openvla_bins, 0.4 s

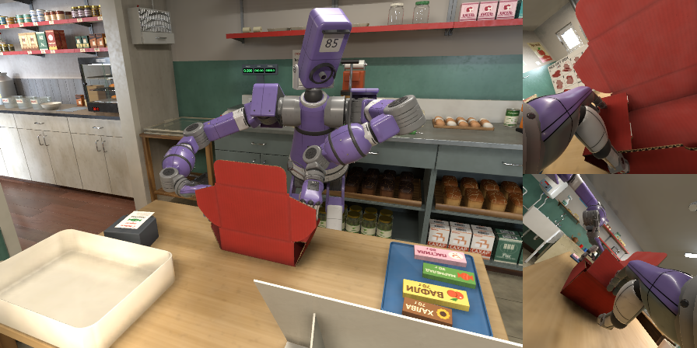R -154 130 1128, 49 85 -20, 64 -51 -58, 47, tips 15 16 125, 21 78 125, 4 78 125, -12 78 122. L 125 153 1027, -14 98 15, 10 -13 99, 71, tips 16 11 122, 15 -107 123, 6 -43 74, -10 -40 66. Base. Camera 580, -3 -94 -34

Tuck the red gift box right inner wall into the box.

152 122 116 124 115 117 125 128 128 128 128 128 128 128 128 128 128 128 128 127 129 128 128 128 128 151 128 128 128 128 128 128 128 128 128 128 128 128 128 128 128
